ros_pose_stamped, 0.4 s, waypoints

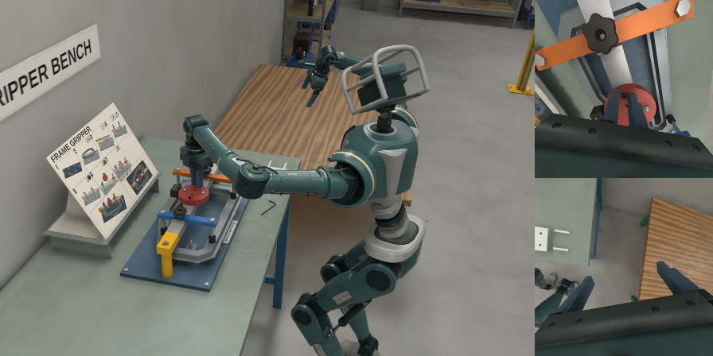R 477 -340 255, 40 -4 -92, 61 -73 30, 110. L 506 374 165, -1 1 -100, -98 18 1, 16. Base. Camera -434 1545 1086, 43 -74 -51, -85 -52 5
right_pose: {position: {x: 0.4769, y: -0.3404, z: 0.2546}, orientation: {x: 0.913, y: 0.353, z: 0.184, w: 0.093}}
right_gripper: {position: 0.1100}
left_pose: {position: {x: 0.5063, y: 0.3738, z: 0.1650}, orientation: {x: 0.638, y: -0.770, z: -0.007, w: 0.000}}
left_gripper: {position: 0.0156}
base: {forward: 0.0000, left: 0.0000, turn_left: 0.000}

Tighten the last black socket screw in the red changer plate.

right_pose: {position: {x: 0.4772, y: -0.3401, z: 0.2547}, orientation: {x: 0.913, y: 0.353, z: 0.184, w: 0.093}}
left_pose: {position: {x: 0.5063, y: 0.3736, z: 0.1642}, orientation: {x: 0.637, y: -0.770, z: -0.008, w: 0.000}}
left_gripper: {position: 0.0000}
base: {forward: -0.0002, left: 0.0004, turn_left: 0.000}
